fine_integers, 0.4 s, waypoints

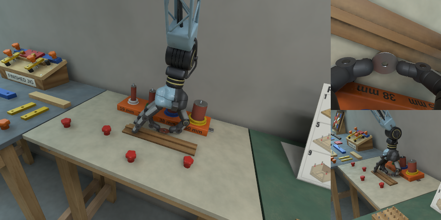R 555 -361 11, -12 8 -99, -9 99 9, 33, tips 0 -30 158, 30 104 171, 0 25 160, -30 108 170. Camera 49 -370 384, 87 2 -49, 9 -99 12
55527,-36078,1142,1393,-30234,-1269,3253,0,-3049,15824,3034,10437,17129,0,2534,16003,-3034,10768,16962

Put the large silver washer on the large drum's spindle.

56504,-36269,5560,2799,-30493,-1089,1791,0,-2303,15518,3034,9635,17489,0,1384,15503,-3034,9729,17492
